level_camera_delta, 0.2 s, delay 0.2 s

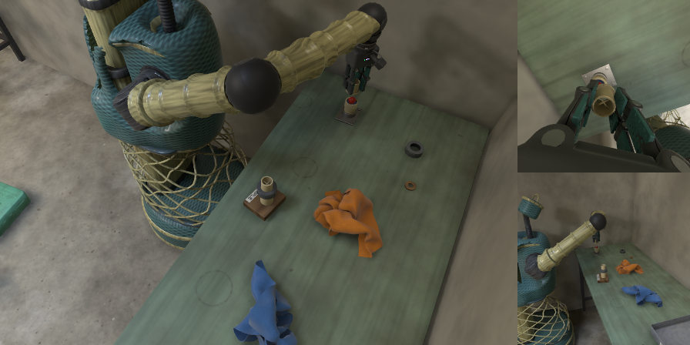R 302 854 973, 0 100 0, -93 -1 -36, 30. Base. Camera 1003, -1 81 59, 100 1 0

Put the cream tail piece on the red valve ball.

R510517508501500499471 B500500500
